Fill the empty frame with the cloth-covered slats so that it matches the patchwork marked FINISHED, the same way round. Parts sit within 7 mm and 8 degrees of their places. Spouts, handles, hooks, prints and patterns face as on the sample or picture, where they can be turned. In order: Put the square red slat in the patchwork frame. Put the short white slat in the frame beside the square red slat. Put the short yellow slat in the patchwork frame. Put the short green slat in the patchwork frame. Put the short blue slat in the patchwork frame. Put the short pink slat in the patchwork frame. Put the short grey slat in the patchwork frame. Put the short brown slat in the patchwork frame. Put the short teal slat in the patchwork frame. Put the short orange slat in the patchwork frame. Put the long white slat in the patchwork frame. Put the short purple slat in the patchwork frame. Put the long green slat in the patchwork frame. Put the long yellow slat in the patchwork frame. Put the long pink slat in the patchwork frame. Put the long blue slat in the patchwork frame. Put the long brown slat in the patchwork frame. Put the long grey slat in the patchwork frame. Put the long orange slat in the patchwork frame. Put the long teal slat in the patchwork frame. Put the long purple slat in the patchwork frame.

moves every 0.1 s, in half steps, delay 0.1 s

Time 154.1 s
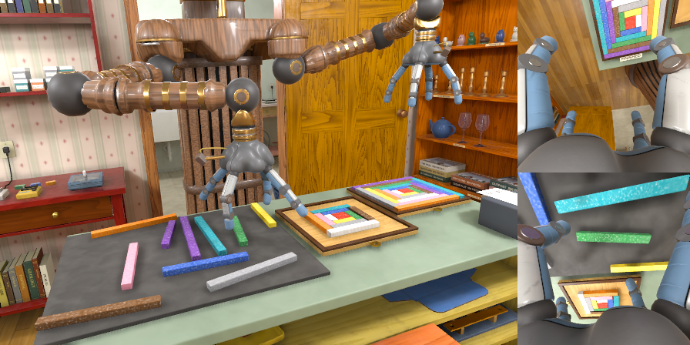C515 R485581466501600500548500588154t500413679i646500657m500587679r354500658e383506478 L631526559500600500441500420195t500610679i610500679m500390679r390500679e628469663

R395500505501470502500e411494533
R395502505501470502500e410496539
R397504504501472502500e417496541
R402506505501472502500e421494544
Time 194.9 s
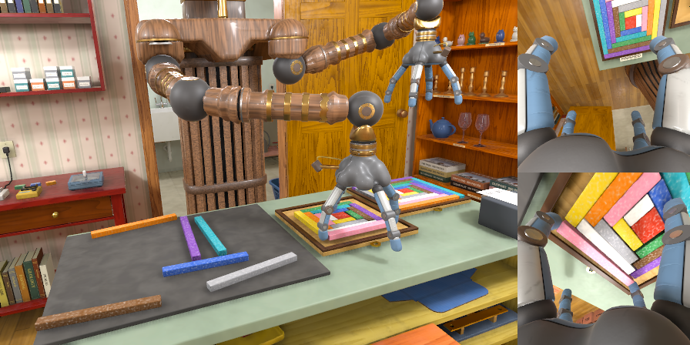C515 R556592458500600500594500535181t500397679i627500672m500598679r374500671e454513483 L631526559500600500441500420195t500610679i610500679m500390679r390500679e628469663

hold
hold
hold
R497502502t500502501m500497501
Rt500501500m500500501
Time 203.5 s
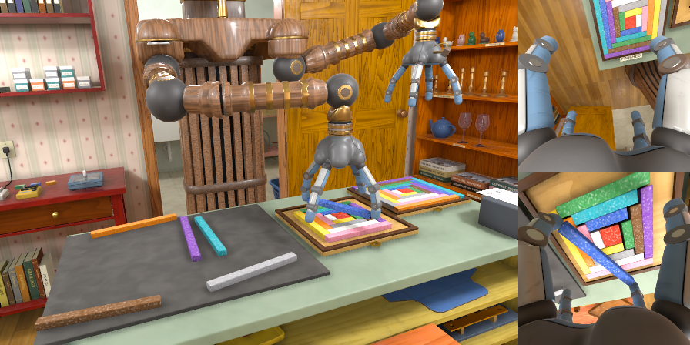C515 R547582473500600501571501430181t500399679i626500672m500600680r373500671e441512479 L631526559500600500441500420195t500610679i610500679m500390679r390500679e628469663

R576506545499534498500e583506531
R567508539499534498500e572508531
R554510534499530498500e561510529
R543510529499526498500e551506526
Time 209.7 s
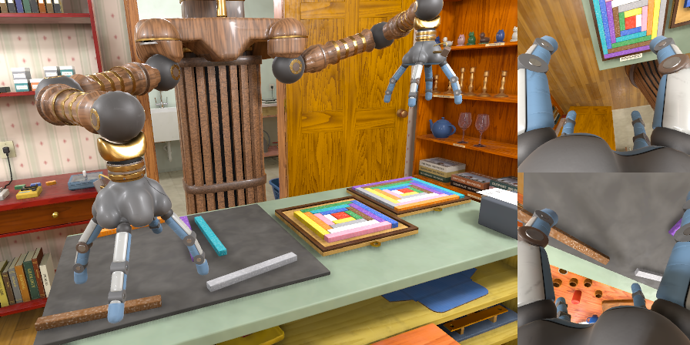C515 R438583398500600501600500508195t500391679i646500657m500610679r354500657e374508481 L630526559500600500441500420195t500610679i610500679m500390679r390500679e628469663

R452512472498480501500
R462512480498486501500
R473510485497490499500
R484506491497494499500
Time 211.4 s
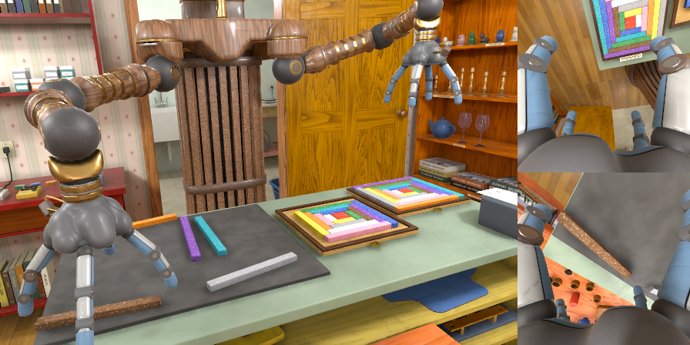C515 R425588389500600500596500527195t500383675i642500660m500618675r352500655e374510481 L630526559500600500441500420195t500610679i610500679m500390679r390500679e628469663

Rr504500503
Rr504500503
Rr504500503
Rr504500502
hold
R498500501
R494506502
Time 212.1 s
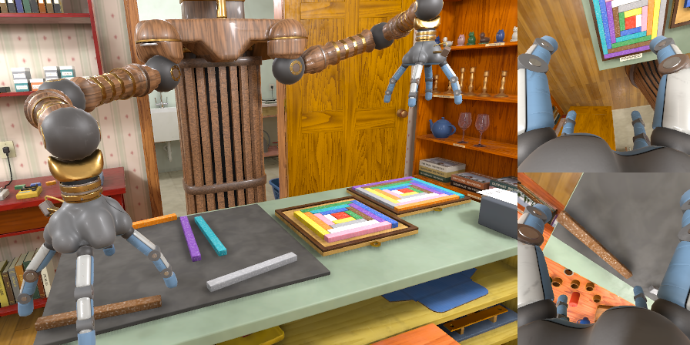C515 R425588389500600500596500527195t500383675i641500660m500618675r361500661e374510481 L630526559500600500441500420195t500610679i610500679m500390679r390500679e628469663

R488514501498502501500
R488520501
R494520502
R497518502
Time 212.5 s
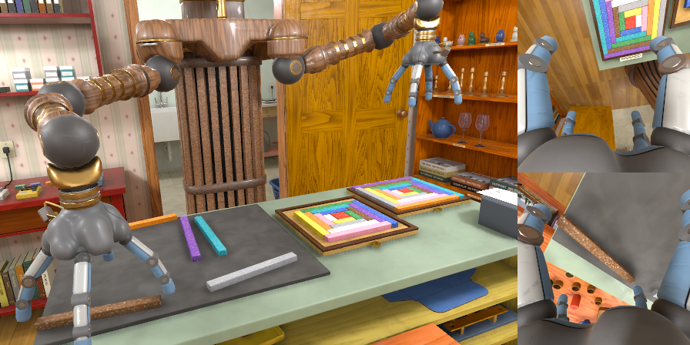C515 R423591389500600500597500526195t500383675i641500660m500618675r362500662e374511481 L630526559500600500441500420195t500610679i610500679m500390679r390500679e628469663

R498512501
R498506501
R499502503
hold
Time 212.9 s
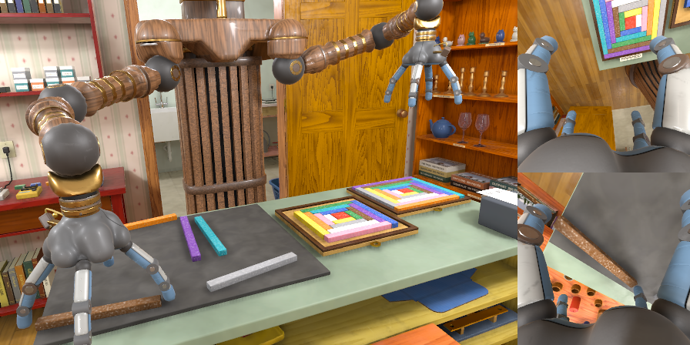C515 R423594389500600500597500526195t500383675i641500661m500618675r362500662e375513481 L631526559500600500441500420195t500610679i610500679m500390679r390500679e628469663

R497500502
hold
hold
Rt500509504i505500497m500491504r492500496
Rt500512505i504500498m500486506r493500497
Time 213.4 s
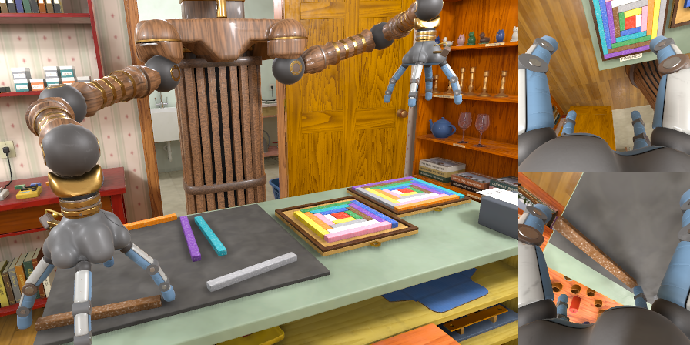C515 R423594389500600500597500526195t500383675i641500661m500618675r362500662e374513482 L630526559500600500441500420195t500610679i610500679m500390679r390500679e628469663

Rt500507503i504500498m500492503r496500498
Rt500505502i499500501m500492503r502500501
Rt500507503i492500506m500490504r505500504
Rr506500505
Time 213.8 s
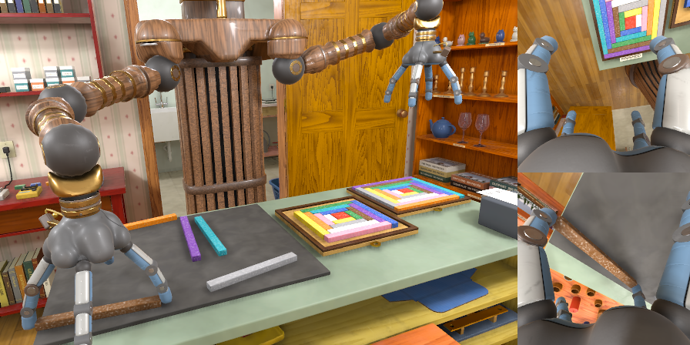C515 R423594389500600500597500526195t500389678i646500658m500611678r355500659e374513482 L630526559500600500441500420195t500610679i610500679m500390679r390500679e628469663

R499498503i492500506r504500503
R499492503t500507502i493500505m500490503r502500502e506492498
R498484501i493500505r501500501e508484494
R498472501i493500505e507486496
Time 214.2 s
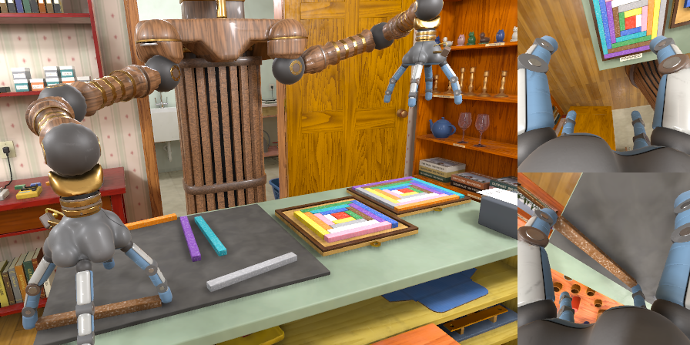C515 R423593389500600500597500526195t500390679i635500666m500611678r366500668e374512481 L630526559500600500441500420195t500610679i610500679m500390679r390500679e628469663

R501466504i494500504r501500500e503488498
R508462512i493500504e501482497
R516462520e497484499
R531470535i496500502r505500503e494492502
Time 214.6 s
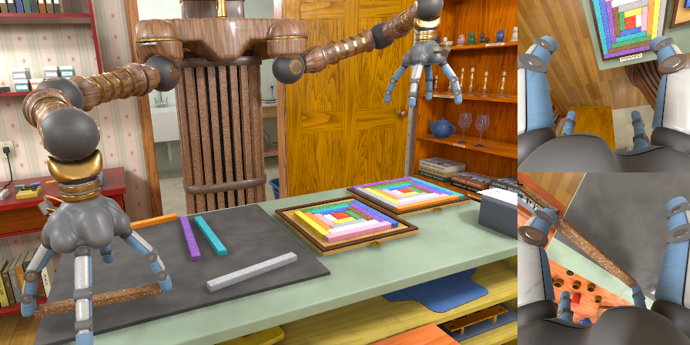C515 R424587390500600500597501526195t500390678i627500671m500611678r367500668e373508481 L630526559500600500441500420195t500610679i610500679m500390679r390500679e628469663

R547478548r507500504e496496501
R561488562502498499500e497498499
R570492571r505500503
R575496575502498499500
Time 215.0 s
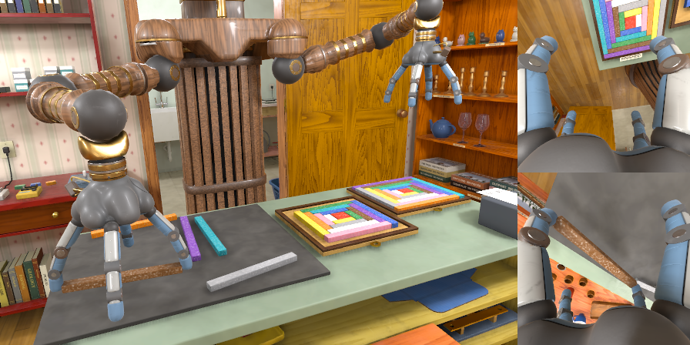C515 R434582400500600499596501526195t500390678i624500673m500611678r373500671e370506482 L630526559500600500441500420195t500610679i610500679m500390679r390500679e628469663

R579498577e509508499
R580500579502496499500e516502494
R580498579
R578500580502498499500
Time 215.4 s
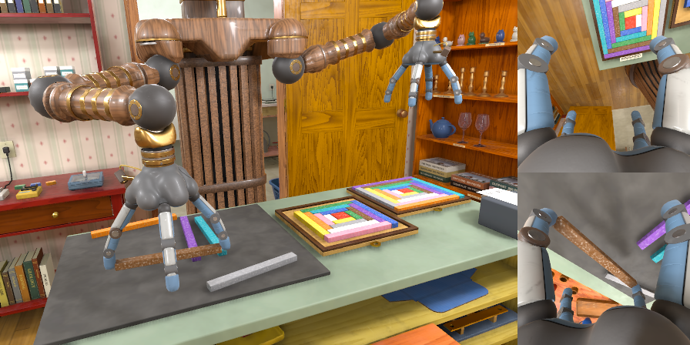C515 R451581416500600499596501528195t500390678i624500673m500611678r376500673e370507482 L631526559500600500441500420195t500610679i610500679m500390679r390500679e628469663

R579498577502498499500e529506490
R579500577e535504488
R577498578502498499500e542504486
R578498580502496499500
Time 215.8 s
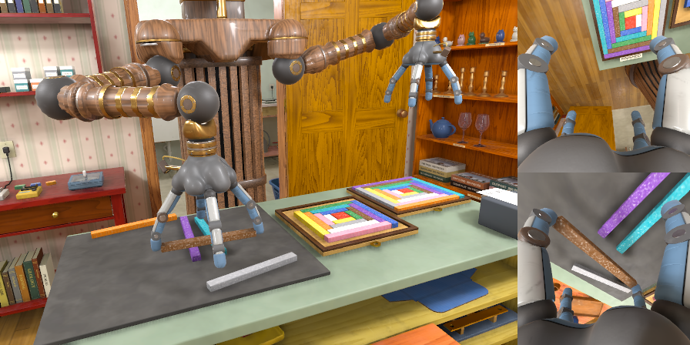C515 R469581433499600499596501529195t500390678i624500673m500611678r376500673e375508480 L631526559500600500441500420195t500610679i610500679m500390679r390500679e628469663

R577498578
R579500577502498499500e556510486
R579500577502498499500e559506487
R577498578e566504487
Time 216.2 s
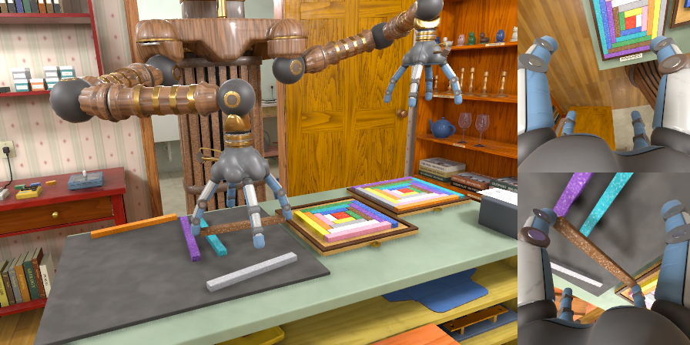C515 R487581451500600499595501531195t500390678i624500673m500611678r376500673e386510478 L631526559500600500441500420195t500610679i610500679m500390679r390500679e628469663

R577498578502496499500e567502489
R577498578
R577498578
R577500578
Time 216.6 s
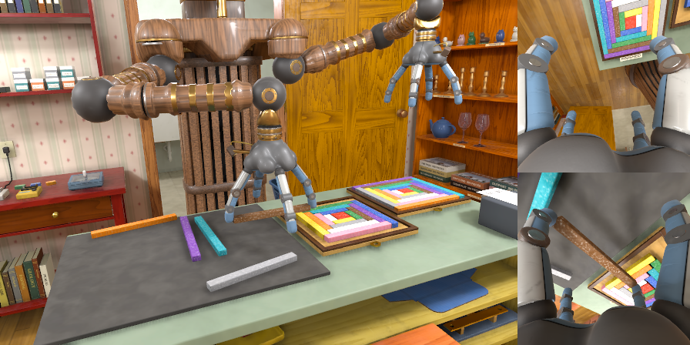C515 R504581468499600500595501532195t500390678i624500673m500611678r376500673e400510475 L631526559500600500441500420195t500610679i610500679m500390679r390500679e628469663

R577500578500498500500e581504499
R575504575500496500500e583504502
R572506572e581508506
R564508566501498497500e573512509
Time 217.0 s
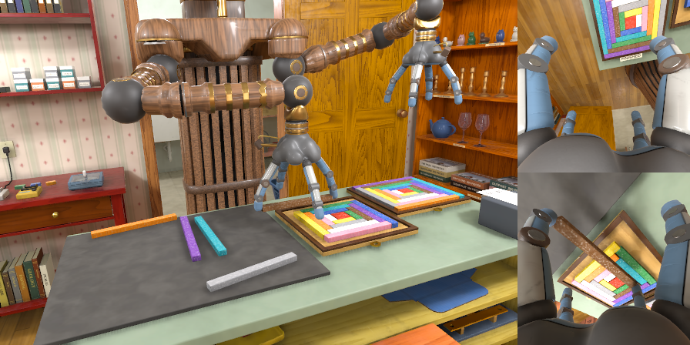C515 R522582484499600500594501534195t500390678i624500673m500611678r376500673e418511475 L631526559500600500441500420195t500610679i610500679m500390679r390500679e628469663

R556508559501498497500e564510510
R545510549e557506510
R537510540500498500500
R527510530
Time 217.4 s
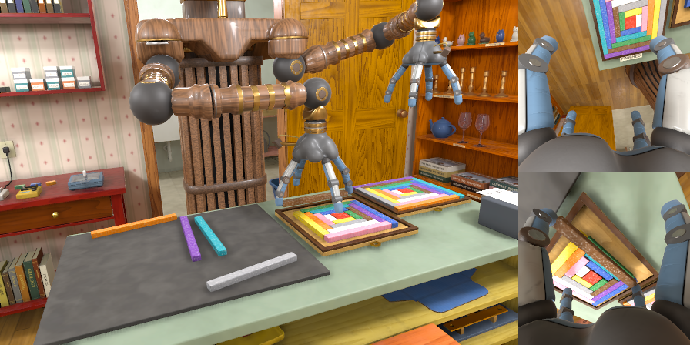C515 R535584497499600500594501535195t500390678i624500673m500611678r376500673e432513477 L631526559500600500441500420195t500610679i610500679m500390679r390500679e628469663

R520508523501498497500
R513504515
R504500509
R501500504
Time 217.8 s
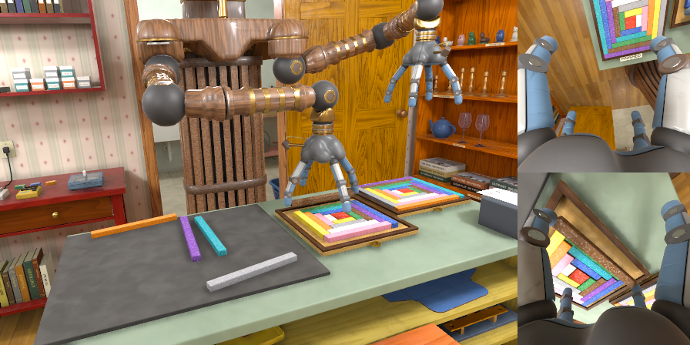C515 R540586502500600500593500536195t500390678i624500673m500611678r376500673e438514478 L631526559500600500441500420195t500610679i610500679m500390679r390500679e628469663

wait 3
Rt500506502i501500499m500492503r499500499
hold
hold
Rt500505502i502500498r499500499
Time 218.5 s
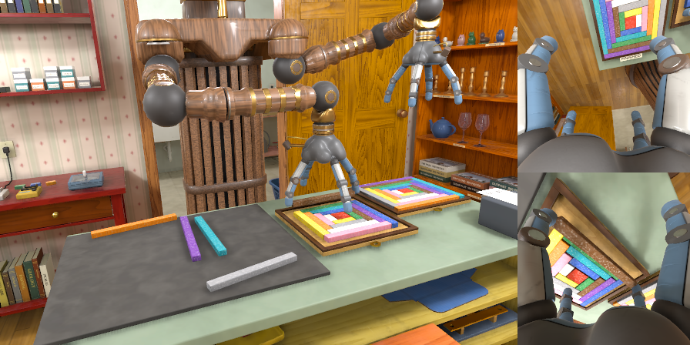C515 R540587503500600500593500536195t500390678i624500672m500611678r375500672e439515479 L631526559500600500441500420195t500610679i610500679m500390679r390500679e628469663

Ri503500498r499500499
Ri503500498
Ri504500498r499500499
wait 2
R497506502i509500493r491500493
R496514505
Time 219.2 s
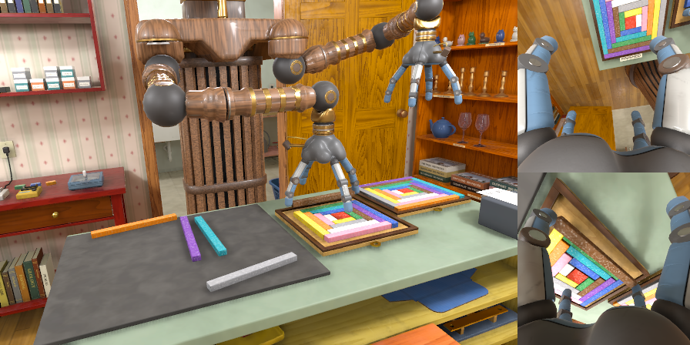C515 R540587503500600500593500536195t500390678i629500669m500611678r374500671e439515479 L631526559500600500441500420195t500610679i610500679m500390679r390500679e628469663

R496518505i509500493r490500493
R497518502r492500494
R497514499
R498508497
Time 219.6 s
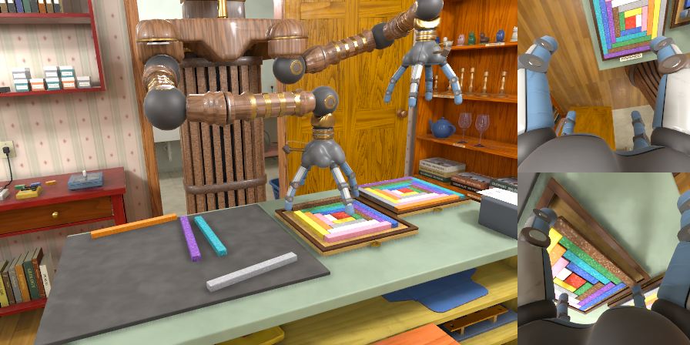C515 R540591503500600500593500536195t500390679i639500661m500611678r363500663e438517479 L631526559500600500441500420195t500610679i610500679m500390679r390500679e628469663

R499504496
R499504496
hold
hold
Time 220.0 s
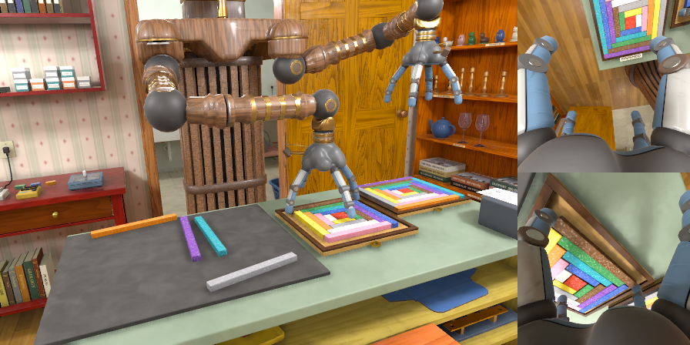C515 R541592502500600500593500536195t500390679i640500661m500611678r360500661e438518479 L631526559500600500441500420195t500610679i610500679m500390679r390500679e628469663

hold
Rt500492496m500506497
Rt500488494m500508496
Rt500486493m500510495
Rt500498499m500503499
